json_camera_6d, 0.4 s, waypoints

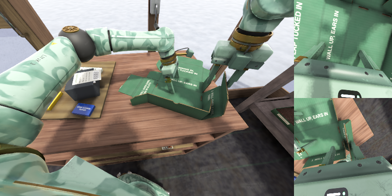R 251 -57 340, 6 63 77, 92 26 -28, 50. L 144 -77 507, 38 68 63, -38 74 -56, 110. Base. Camera 374, 0 -61 -80
{"right": {"position": [0.251, -0.057, 0.340], "rotation": [0.378, -0.732, 0.567, 0.924, 0.257, -0.284], "gripper": 0.050}, "left": {"position": [0.144, -0.077, 0.507], "rotation": [0.842, 0.028, -0.539, -0.382, 0.736, -0.559], "gripper": 0.110}, "base": [0.000, 0.000, 0.000]}

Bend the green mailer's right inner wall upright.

{"right": {"position": [0.235, -0.082, 0.325], "rotation": [0.379, -0.735, 0.563, 0.924, 0.265, -0.275], "gripper": 0.050}, "left": {"position": [0.144, -0.078, 0.505], "rotation": [0.849, 0.031, -0.528, -0.374, 0.741, -0.558], "gripper": 0.110}, "base": [0.000, 0.000, 0.000]}
